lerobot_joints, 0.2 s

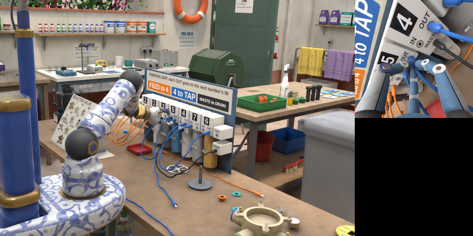R joints -19 53 32 86 57 -57 124, 704 341 209, 94 -1 -34, -34 0 -94, 7, tips 0 -12 145, 9 7 146, -10 7 146. Torso joints 516. Base. Camera -475 -1170 741, 61 75 -26, 78 -62 4
{"j1.pos": -19.1, "j2.pos": 52.8, "j3.pos": 32.2, "j4.pos": 85.9, "j5.pos": 56.8, "j6.pos": -56.8, "j7.pos": 124.0, "grip.pos": 5, "thumb_x.pos": 0.0, "thumb_y.pos": -11.7, "thumb_z.pos": 145.2, "index_x.pos": 9.0, "index_y.pos": 6.8, "index_z.pos": 146.3, "middle_x.pos": -10.1, "middle_y.pos": 6.5, "middle_z.pos": 146.2, "t1.pos": 515.8, "forward.pos": 0.0, "left.pos": 0.0, "turn_left.pos": 0.0}

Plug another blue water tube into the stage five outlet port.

{"j1.pos": -18.9, "j2.pos": 50.7, "j3.pos": 32.7, "j4.pos": 87.9, "j5.pos": 58.2, "j6.pos": -57.4, "j7.pos": 123.3, "grip.pos": 14, "thumb_x.pos": 0.0, "thumb_y.pos": -18.1, "thumb_z.pos": 146.6, "index_x.pos": 16.0, "index_y.pos": 8.8, "index_z.pos": 146.8, "middle_x.pos": -15.2, "middle_y.pos": 8.7, "middle_z.pos": 146.7, "t1.pos": 515.9, "forward.pos": -0.3, "left.pos": 0.0, "turn_left.pos": 0.0}
